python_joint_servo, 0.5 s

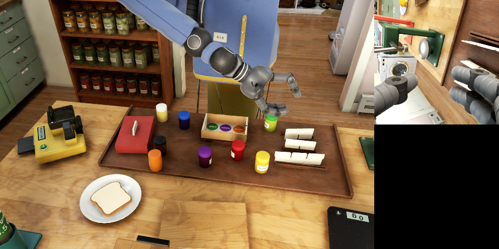R joints 125 21 -121 108 -1 27 -81, 670 254 1111, -16 81 -56, 18 -54 -83, 44, tips 0 -37 176, 15 29 177, -15 29 177. Torso joints 564. Base. Camera 1587 163 1714, -76 -21 -62, -24 97 -3
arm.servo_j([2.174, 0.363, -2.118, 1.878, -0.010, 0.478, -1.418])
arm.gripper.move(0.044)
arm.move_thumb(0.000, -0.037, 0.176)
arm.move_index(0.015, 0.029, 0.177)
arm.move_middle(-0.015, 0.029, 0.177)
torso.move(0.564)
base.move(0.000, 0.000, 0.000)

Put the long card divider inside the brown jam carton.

arm.servo_j([2.178, 0.299, -2.095, 1.837, -0.138, 0.490, -1.088])
arm.gripper.move(0.041)
arm.move_thumb(0.000, -0.033, 0.177)
arm.move_index(0.015, 0.031, 0.178)
arm.move_middle(-0.015, 0.031, 0.178)
torso.move(0.565)
